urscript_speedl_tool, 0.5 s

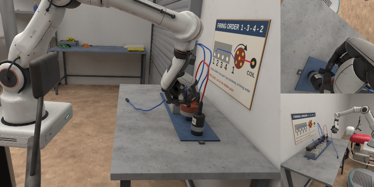R 200 299 775, 61 77 17, -78 54 31, 0, tips 24 52 153, 26 81 156, 9 64 89, -14 61 79, -31 59 72. Base. Camera 474, 1 33 94, 100 -4 0

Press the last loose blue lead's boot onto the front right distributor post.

speedl(in_tool([-0.150, 0.007, -0.001, 0.16, -0.37, 0.92]), a=5)
rq_move(255)
set_thumb([0.000, 0.000, 0.000])
set_index([0.000, 0.000, 0.000])
set_middle([0.000, 0.000, 0.000])
set_ring([0.000, 0.000, 0.000])
set_little([0.000, 0.000, 0.000])
set_base([0.000, 0.000, 0.000])
